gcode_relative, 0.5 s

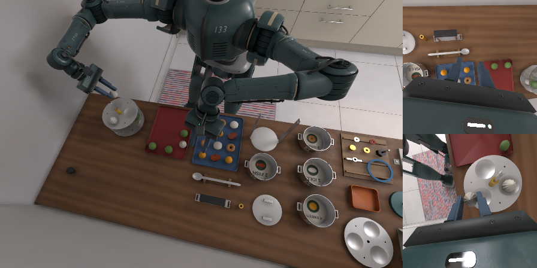R 452 -307 173, -14 49 -86, 95 30 1, 31. L 511 175 245, 51 0 -86, -1 -100 0, 36. Base. Camera 660 306 833, -30 -23 -93, -48 88 -6

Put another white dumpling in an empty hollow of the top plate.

T1 G91 G1 X26.2 Y-9.2 Z1.4 A0.1 B-0.2 C-1.1 S29.9
